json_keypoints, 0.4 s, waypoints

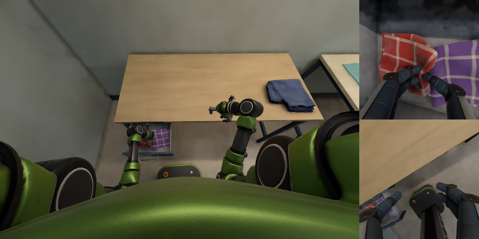R 415 -257 1032, 20 0 -98, -49 -87 -10, 70, tips 0 -44 145, 12 42 146, -12 43 147. L 401 215 755, 16 21 -96, -5 -97 -22, 0, tips 0 13 144, 12 -2 146, -12 -3 145. Base. Camera 93 -5 1706, 42 -3 -91, -8 -100 0
{"right": {"points": [390.9, -257.0, 1149.3, 436.7, -218.1, 1036.1, 392.8, -296.1, 1027.2], "thumb": [0.0, -44.3, 145.3], "index": [11.5, 42.4, 146.5], "middle": [-11.5, 43.0, 146.5]}, "left": {"points": [381.8, 189.6, 870.4, 400.6, 205.0, 752.5, 401.5, 224.5, 756.9], "thumb": [0.0, 13.2, 143.6], "index": [11.5, -2.5, 145.6], "middle": [-11.5, -2.8, 145.1]}, "base": [0.0, 0.0, 0.000]}

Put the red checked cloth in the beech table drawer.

{"right": {"points": [390.6, -256.9, 1149.4, 436.5, -217.9, 1036.2, 392.5, -296.0, 1027.3], "thumb": [0.0, -43.6, 145.5], "index": [11.5, 42.7, 146.5], "middle": [-11.5, 43.2, 146.5]}, "left": {"points": [381.5, 188.7, 869.1, 399.7, 204.2, 751.1, 400.6, 223.9, 755.5], "thumb": [0.0, 13.7, 142.6], "index": [11.5, -6.5, 145.1], "middle": [-11.5, -7.3, 145.1]}, "base": [-0.1, 0.0, 0.000]}
